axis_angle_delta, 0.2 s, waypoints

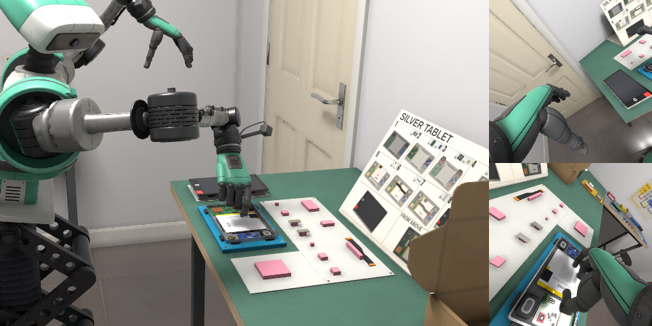R 490 -204 891, -1 5 -100, -1 -100 -5, 32, tips 16 15 108, 15 80 111, 6 44 75, -10 40 66, -21 39 59. L 400 208 1166, 0 0 -100, -100 0 0, 96, tips 15 12 123, 21 -106 124, 4 -106 125, -13 -107 122, -28 -104 102. Base. Camera 83 -1512 1494, 29 90 -33, 96 -29 3

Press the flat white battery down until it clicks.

right position: -0.1 0.6 -0.1; rotation: 1.00 -0.10 0.00 0.9; gripper: 3.0; thumb: 0.0 0.2 -0.1; index: 0.0 -0.3 -0.2; middle: 0.0 0.0 -0.1; ring: 0.0 0.0 -0.1; little: 0.0 0.0 0.0
left position: 0.0 0.0 0.0
base: 0.0 0.0 0.0
